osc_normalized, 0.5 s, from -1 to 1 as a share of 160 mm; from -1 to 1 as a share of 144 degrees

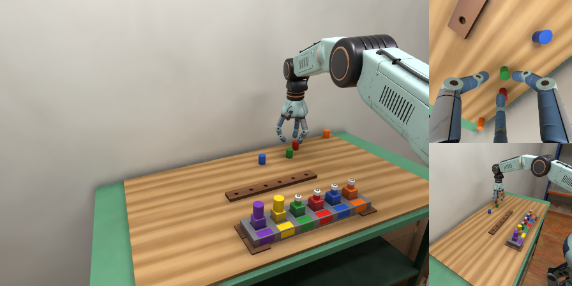R 678 -156 954, 1 -1 -100, 98 19 1, 48, tips 0 -32 147, 28 16 147, -28 16 147. Base. Camera -115 401 1376, 87 -27 -42, -33 -94 -6

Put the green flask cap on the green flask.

[0.032, -0.026, -0.139, -0.001, 0.000, 0.045, 0.32, 0.000, 0.000, 0.000, 0.000, 0.000, 0.000, 0.000, 0.000, 0.000, 0.000, 0.000, 0.000]
